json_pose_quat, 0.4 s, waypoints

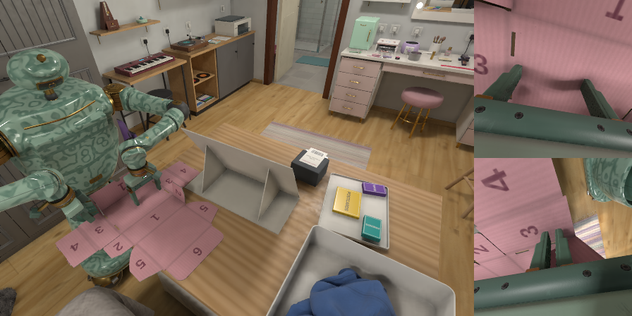R 429 -150 38, 2 24 -97, -99 15 1, 9. L 484 47 15, 0 0 -100, -4 -100 0, 93. Base. Camera 1172 -288 727, -47 63 -62, 81 58 -2
{"right": {"position": [0.429, -0.150, 0.038], "rotation": [0.086, -0.646, 0.754, 0.084], "gripper": 0.009}, "left": {"position": [0.484, 0.047, 0.015], "rotation": [0.000, -1.000, 0.019, -0.002], "gripper": 0.093}, "base": [0.000, 0.000, 0.000]}

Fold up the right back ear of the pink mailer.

{"right": {"position": [0.485, -0.171, 0.046], "rotation": [0.049, -0.541, 0.838, 0.050], "gripper": 0.000}, "left": {"position": [0.485, 0.048, -0.001], "rotation": [0.002, -1.000, 0.016, 0.003], "gripper": 0.094}}
